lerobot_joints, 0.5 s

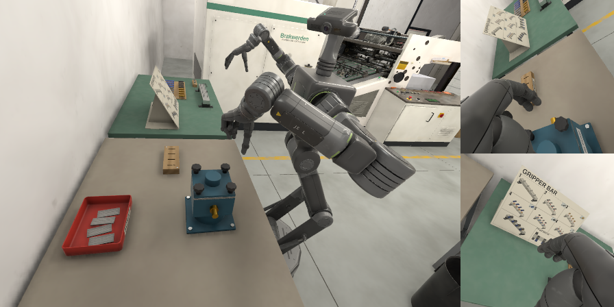R joints 128 91 -90 125 -89 91 -146, 329 -384 366, 0 0 -100, 100 0 0, 96, tips 15 -12 123, 21 106 124, 4 106 125, -13 107 122, -28 104 102. L joints 123 91 -101 114 122 -80 -39, 319 350 302, 1 0 -100, -42 91 -1, 73, tips 15 -2 124, 24 -91 126, 6 -91 125, -10 -40 65, -22 -40 58. Torso joints 388. Base. Camera 373 945 641, -5 -84 -54, -99 -2 13
{"right_j1.pos": 128.3, "right_j2.pos": 91.0, "right_j3.pos": -90.1, "right_j4.pos": 124.7, "right_j5.pos": -89.3, "right_j6.pos": 91.1, "right_j7.pos": -146.3, "right_grip.pos": 100, "right_thumb_x.pos": 15.0, "right_thumb_y.pos": -12.0, "right_thumb_z.pos": 123.1, "right_index_x.pos": 21.1, "right_index_y.pos": 105.6, "right_index_z.pos": 124.2, "right_middle_x.pos": 4.0, "right_middle_y.pos": 106.3, "right_middle_z.pos": 125.3, "right_ring_x.pos": -12.5, "right_ring_y.pos": 106.7, "right_ring_z.pos": 121.6, "right_little_x.pos": -28.1, "right_little_y.pos": 104.4, "right_little_z.pos": 102.2, "left_j1.pos": 122.5, "left_j2.pos": 91.2, "left_j3.pos": -101.5, "left_j4.pos": 114.2, "left_j5.pos": 121.8, "left_j6.pos": -80.1, "left_j7.pos": -39.0, "left_grip.pos": 76, "left_thumb_x.pos": 15.4, "left_thumb_y.pos": -2.4, "left_thumb_z.pos": 124.1, "left_index_x.pos": 23.8, "left_index_y.pos": -90.7, "left_index_z.pos": 125.6, "left_middle_x.pos": 6.0, "left_middle_y.pos": -90.6, "left_middle_z.pos": 125.0, "left_ring_x.pos": -9.7, "left_ring_y.pos": -39.6, "left_ring_z.pos": 65.5, "left_little_x.pos": -21.9, "left_little_y.pos": -39.8, "left_little_z.pos": 58.4, "t1.pos": 388.3, "forward.pos": 0.0, "left.pos": 0.0, "turn_left.pos": 0.0}

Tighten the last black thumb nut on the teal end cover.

{"right_j1.pos": 128.4, "right_j2.pos": 91.0, "right_j3.pos": -90.1, "right_j4.pos": 124.8, "right_j5.pos": -89.3, "right_j6.pos": 91.1, "right_j7.pos": -146.3, "right_grip.pos": 100, "right_thumb_x.pos": 14.9, "right_thumb_y.pos": -12.0, "right_thumb_z.pos": 123.1, "right_index_x.pos": 21.1, "right_index_y.pos": 105.6, "right_index_z.pos": 124.3, "right_middle_x.pos": 3.9, "right_middle_y.pos": 106.3, "right_middle_z.pos": 125.3, "right_ring_x.pos": -12.6, "right_ring_y.pos": 106.7, "right_ring_z.pos": 121.6, "right_little_x.pos": -28.2, "right_little_y.pos": 104.3, "right_little_z.pos": 102.2, "left_j1.pos": 122.6, "left_j2.pos": 92.5, "left_j3.pos": -100.9, "left_j4.pos": 115.6, "left_j5.pos": 120.8, "left_j6.pos": -79.7, "left_j7.pos": -36.5, "left_grip.pos": 76, "left_thumb_x.pos": 15.5, "left_thumb_y.pos": -2.4, "left_thumb_z.pos": 124.1, "left_index_x.pos": 23.7, "left_index_y.pos": -90.9, "left_index_z.pos": 125.6, "left_middle_x.pos": 5.9, "left_middle_y.pos": -90.8, "left_middle_z.pos": 125.0, "left_ring_x.pos": -9.7, "left_ring_y.pos": -40.4, "left_ring_z.pos": 65.6, "left_little_x.pos": -20.9, "left_little_y.pos": -38.7, "left_little_z.pos": 59.8, "t1.pos": 388.4, "forward.pos": 0.0, "left.pos": -0.1, "turn_left.pos": 0.0}
